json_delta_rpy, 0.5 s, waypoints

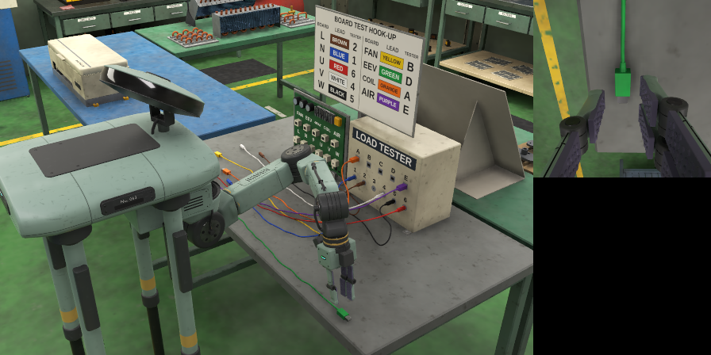R 441 -359 916, 0 -20 -98, 100 0 0, 30. Base. Camera -327 -1225 1900, 47 74 -49, 84 -54 -2

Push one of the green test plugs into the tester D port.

{"arm": {"position": {"x": 0.0, "y": 0.0, "z": -40.0}, "rotation": {"roll": 0.0, "pitch": 0.0, "yaw": 0.1}, "grip": 0.22}, "base": {"forward": 0.4, "left": -0.4, "turn_left": 0.0}}
